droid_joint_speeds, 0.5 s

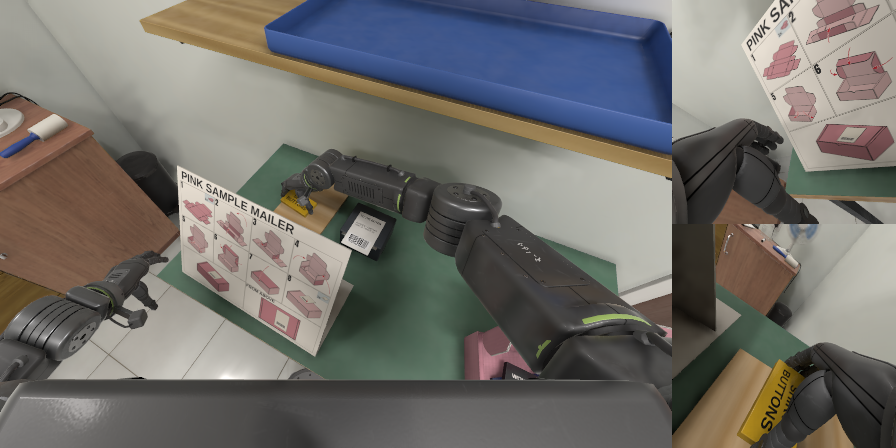R joints 65 2 -88 53 72 -38 1, 585 114 857, -3 6 -100, 62 79 2, 81, tips 13 -13 102, 18 90 104, 3 90 105, -10 90 102, -23 82 89. L joints -56 46 30 136 27 -43 32, 329 384 905, 17 2 -99, -98 -8 -17, 81, tips 13 11 103, 18 -89 104, 3 -90 105, -10 -90 102, -23 -86 87. Torso joints 780. Base. Head 0 56. Camera 123 2 1438, 56 0 -83, 0 -100 0

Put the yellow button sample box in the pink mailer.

[0.13, 0.00, 0.18, -0.38, -0.01, 0.04, 0.09, 0.07, -0.002, 0.002, 0.000, 0.001, 0.002, -0.002, 0.000, 0.000, 0.000, 0.000, 0.000, 0.000, 0.000, 0.000, 0.000, 0.00, 0.00, 0.00, 0.00, 0.00, 0.00, 0.00, 0.00, 0.000, 0.000, 0.000, 0.000, 0.000, 0.000, 0.000, 0.000, 0.000, 0.000, 0.000, 0.000, 0.000, 0.000, 0.000, 0.000, 0.000, 0.000, 0.000, 0.00, 0.00]
